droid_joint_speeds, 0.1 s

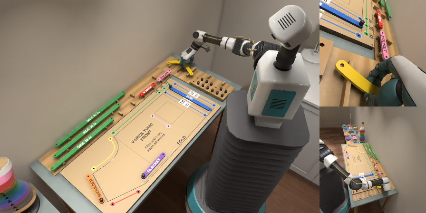R joints 11 57 58 93 -68 -74, 386 -581 23, 3 2 -100, 79 61 3, 19, tips 15 29 124, 24 63 125, 6 63 125, -9 40 60, -21 39 55. Torso joints 405. Base. Camera 338 890 1248, 10 -66 -75, -99 -16 0

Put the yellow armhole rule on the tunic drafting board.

[-0.25, 0.27, 0.38, 0.24, 0.08, 0.27, 0.96, 0.000, 0.000, 0.000, 0.000, 0.000, 0.000, 0.000, 0.000, 0.000, 0.000, 0.000, 0.000, 0.000, 0.000, 0.000, 0.000, 0.000, 0.000, 0.00]
